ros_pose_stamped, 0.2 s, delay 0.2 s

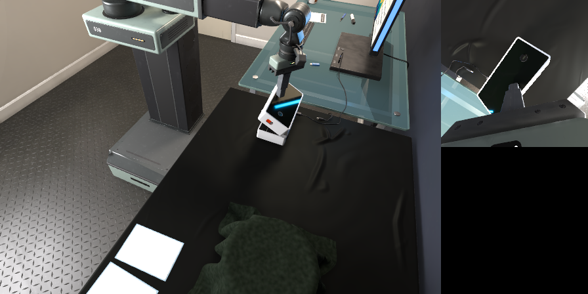R 100 684 135, 0 1 -100, 77 -64 -1, 0. Camera 870 798 689, -60 -27 -75, -42 91 1
pose: {position: {x: 0.0999, y: 0.6841, z: 0.1350}, orientation: {x: -0.906, y: -0.423, z: 0.000, w: 0.006}}
gripper: {position: 0.0000}

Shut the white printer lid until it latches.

pose: {position: {x: 0.0998, y: 0.6719, z: 0.1347}, orientation: {x: -0.888, y: -0.460, z: 0.000, w: 0.002}}
gripper: {position: 0.0002}
